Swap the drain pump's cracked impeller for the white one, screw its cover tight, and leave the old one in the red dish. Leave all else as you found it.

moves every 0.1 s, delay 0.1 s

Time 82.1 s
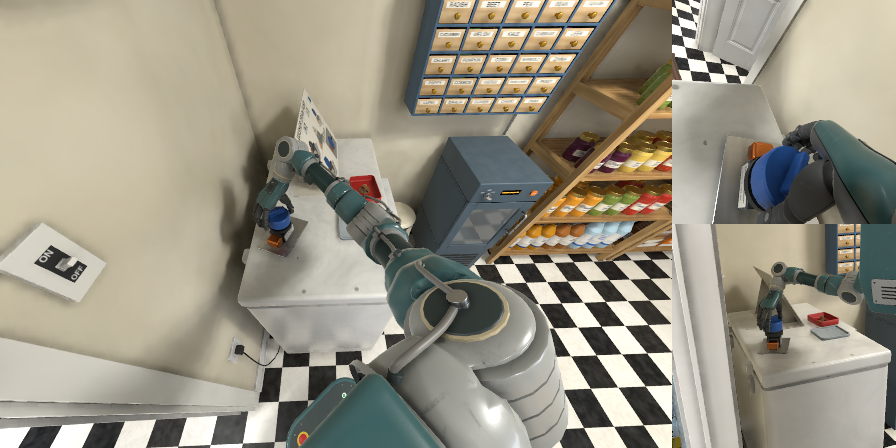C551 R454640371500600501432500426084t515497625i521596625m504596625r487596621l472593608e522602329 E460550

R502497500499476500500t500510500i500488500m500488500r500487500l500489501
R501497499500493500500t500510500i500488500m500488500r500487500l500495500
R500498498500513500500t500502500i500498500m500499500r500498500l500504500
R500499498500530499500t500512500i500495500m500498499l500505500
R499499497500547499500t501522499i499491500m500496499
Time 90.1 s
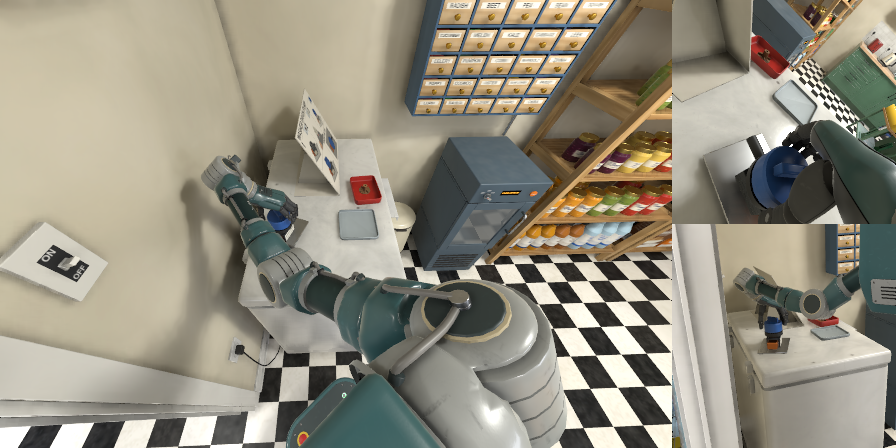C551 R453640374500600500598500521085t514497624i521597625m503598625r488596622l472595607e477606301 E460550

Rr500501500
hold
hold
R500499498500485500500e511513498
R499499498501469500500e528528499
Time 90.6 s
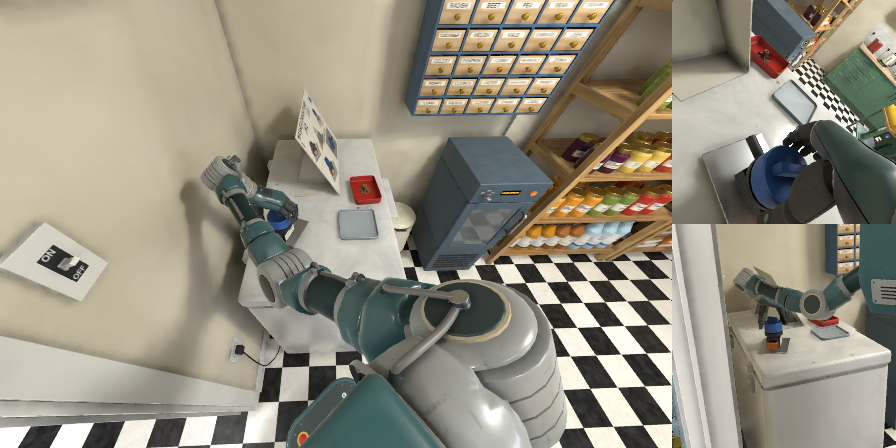C551 R453640374500600499597500522086t515496624i521597625m504598625r488599621l473595607e477606301 E460550

R499500498501453500500e551537506
R498500496500444500500e559536508
R498501495499438500500e559531503
R498500495499437500500e558524504
R499499495500437500500e564513513
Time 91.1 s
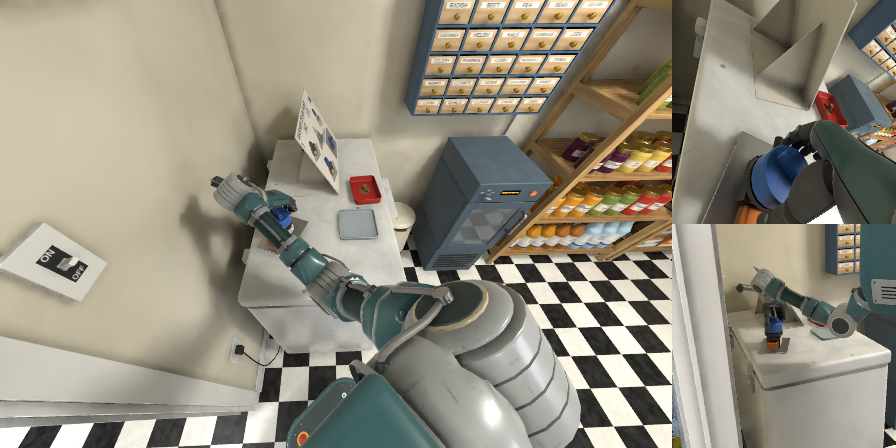C551 R452641373500600499533501594086t515496624i521597625m504598625r488599621l473595607e505624302 E460550

R500500495500437500500e564505517
R501500496500437501500e558498518
R501499497499437501500
R501498497499437501500
R502498498499438502500
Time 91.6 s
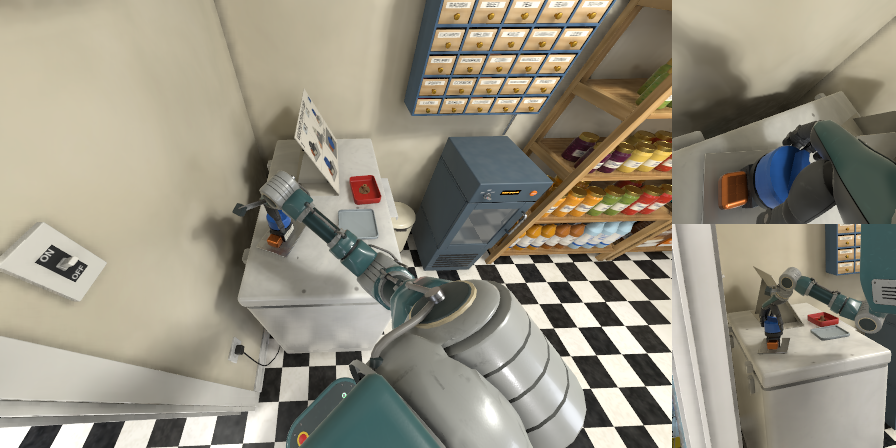C551 R452641371502600500430502572086t515496624i521597625m504598625r488599621l473595607e532623312 E460550

R503498499499438502500
R504497500499438502500e501474527
R503497501499438502500e484472527
R502497501499438501500
R502497502499437501500
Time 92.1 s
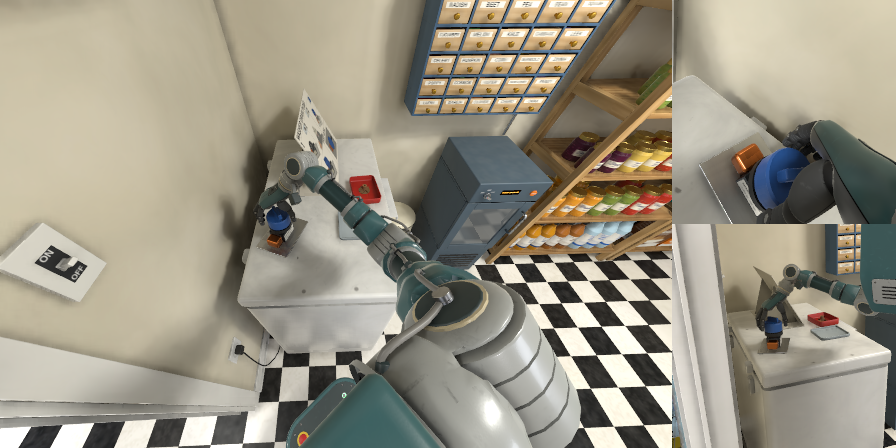C551 R453641370501600500402501482086t515496624i521597625m504598625r488599621l473595607e534613322 E460550

R502497502499439501500t500503500i500497500m500497500r500497500l500497501
R502496501499447501500t500509500i500491500m500492500r500491500l500491502
R501496500499459500500t500512500i500487500m500488500r500488500l500487502
R501497499499476500500t500512500i500488500m500488500r500488500l499489500
R500497499500493500500t499499500i500488500m500488500r500488500
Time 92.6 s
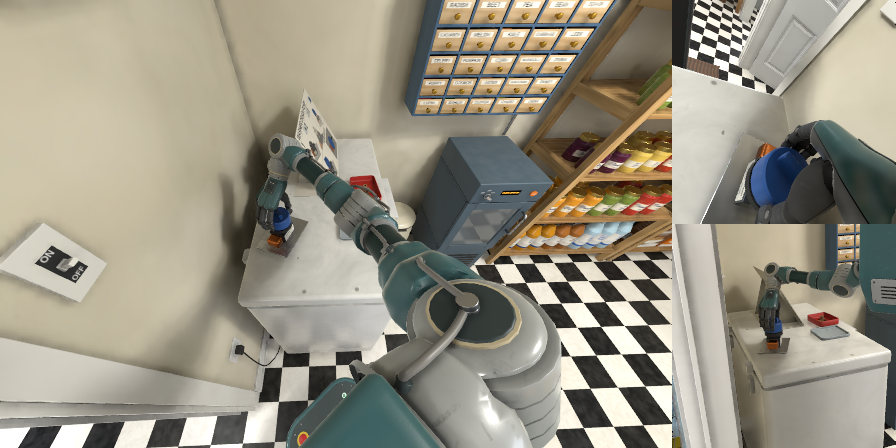C551 R455641371500600500455499411068t517503624i521586625m504588625r488587621l473581610e513594332 E460550

R499498498500513500500t498504500i500498500m500499500r500495500l500503499
R499499497500530499500t499514500i500495500m500499499l500505500
R499499498501547500500t500526499i499492500m500498499
R498499497501557500500t501527498i499489499m500495499r500497500
R497499496501562500500t501526498i499487499m500493499
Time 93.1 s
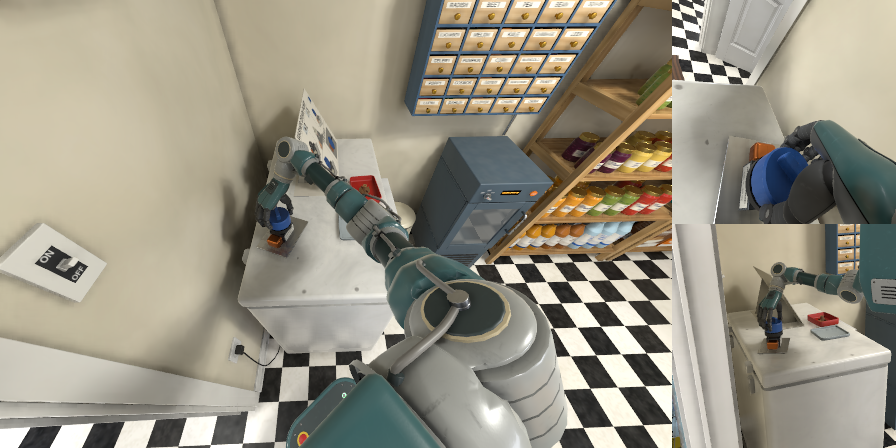C551 R454641371501600500420500440067t516505624i521586626m504588625r488583621l472584609e522601330 E460550

R496499496500563500500m500491499l500499500
R496499497500563500500t502524498e524528474
R496499498500563501500r501495500e509527474
R497499498501563500500e495525474
R497499499501563500500
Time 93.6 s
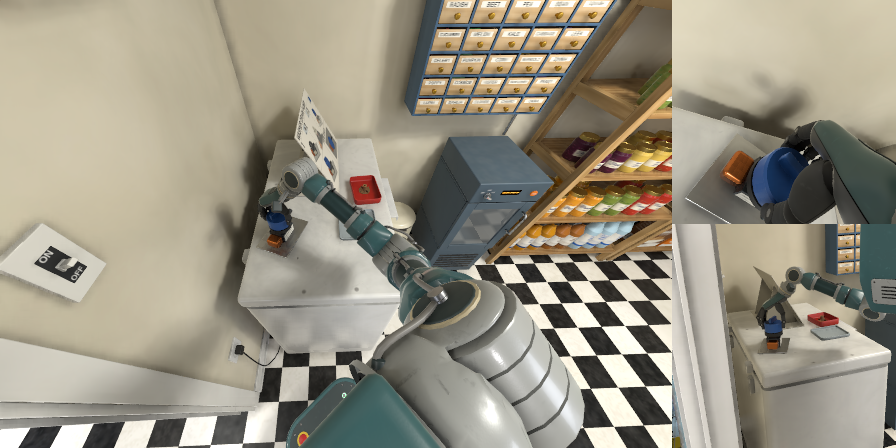C551 R453641371500600499410500544066t515505624i521586625m504588625r487583622l472583609e537617317 E460550

R497499499501563499500
R498498500500563499500
R498498500500563499500
R499498500500563499500
R500498500501563499500
